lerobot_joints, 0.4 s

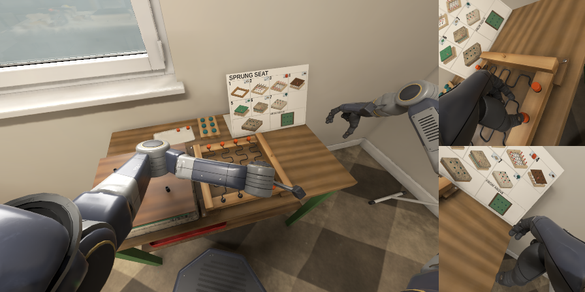R joints 48 80 -67 53 84 -68 -26, 656 -354 170, 0 0 -100, 90 43 0, 72, tips 15 3 125, 23 90 126, 6 91 126, -10 40 66, -21 39 60. L joints 5 61 -89 101 26 -90 80, 413 -79 59, -1 0 -100, -98 20 1, 16, tips 16 -25 126, 15 -68 125, 7 -44 74, -10 -40 66, -21 -39 60. Torso joints 512. Base. Head 11 50. Camera 111 13 609, 63 13 -77, 19 -98 0
{"right_j1.pos": 47.7, "right_j2.pos": 80.1, "right_j3.pos": -67.5, "right_j4.pos": 53.2, "right_j5.pos": 83.6, "right_j6.pos": -67.7, "right_j7.pos": -25.9, "right_grip.pos": 75, "right_thumb_x.pos": 15.0, "right_thumb_y.pos": 3.1, "right_thumb_z.pos": 124.6, "right_index_x.pos": 23.5, "right_index_y.pos": 89.8, "right_index_z.pos": 125.7, "right_middle_x.pos": 6.0, "right_middle_y.pos": 90.7, "right_middle_z.pos": 125.7, "right_ring_x.pos": -10.2, "right_ring_y.pos": 40.2, "right_ring_z.pos": 65.9, "right_little_x.pos": -21.3, "right_little_y.pos": 39.1, "right_little_z.pos": 59.5, "left_j1.pos": 5.4, "left_j2.pos": 61.4, "left_j3.pos": -89.2, "left_j4.pos": 100.8, "left_j5.pos": 25.8, "left_j6.pos": -90.1, "left_j7.pos": 80.2, "left_grip.pos": 17, "left_thumb_x.pos": 15.9, "left_thumb_y.pos": -24.9, "left_thumb_z.pos": 125.8, "left_index_x.pos": 15.2, "left_index_y.pos": -68.1, "left_index_z.pos": 125.0, "left_middle_x.pos": 6.5, "left_middle_y.pos": -43.8, "left_middle_z.pos": 74.1, "left_ring_x.pos": -9.9, "left_ring_y.pos": -40.0, "left_ring_z.pos": 65.7, "left_little_x.pos": -21.2, "left_little_y.pos": -39.0, "left_little_z.pos": 59.6, "t1.pos": 512.1, "forward.pos": 0.0, "left.pos": 0.0, "turn_left.pos": 0.0, "pan.pos": 11.2, "tilt.pos": 49.8}

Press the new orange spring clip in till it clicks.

{"right_j1.pos": 47.8, "right_j2.pos": 80.0, "right_j3.pos": -67.5, "right_j4.pos": 53.4, "right_j5.pos": 83.6, "right_j6.pos": -67.7, "right_j7.pos": -25.9, "right_grip.pos": 76, "right_thumb_x.pos": 15.1, "right_thumb_y.pos": 2.8, "right_thumb_z.pos": 124.6, "right_index_x.pos": 23.4, "right_index_y.pos": 89.4, "right_index_z.pos": 125.7, "right_middle_x.pos": 6.0, "right_middle_y.pos": 90.9, "right_middle_z.pos": 125.8, "right_ring_x.pos": -10.3, "right_ring_y.pos": 40.4, "right_ring_z.pos": 65.3, "right_little_x.pos": -20.9, "right_little_y.pos": 39.1, "right_little_z.pos": 59.5, "left_j1.pos": 5.6, "left_j2.pos": 59.9, "left_j3.pos": -90.8, "left_j4.pos": 104.0, "left_j5.pos": 23.4, "left_j6.pos": -92.3, "left_j7.pos": 82.4, "left_grip.pos": 16, "left_thumb_x.pos": 14.9, "left_thumb_y.pos": -25.9, "left_thumb_z.pos": 124.8, "left_index_x.pos": 15.1, "left_index_y.pos": -67.8, "left_index_z.pos": 124.9, "left_middle_x.pos": 6.4, "left_middle_y.pos": -43.3, "left_middle_z.pos": 73.4, "left_ring_x.pos": -9.9, "left_ring_y.pos": -40.1, "left_ring_z.pos": 65.9, "left_little_x.pos": -20.9, "left_little_y.pos": -39.0, "left_little_z.pos": 59.6, "t1.pos": 512.9, "forward.pos": -0.1, "left.pos": 0.0, "turn_left.pos": 0.0, "pan.pos": 11.2, "tilt.pos": 49.9}
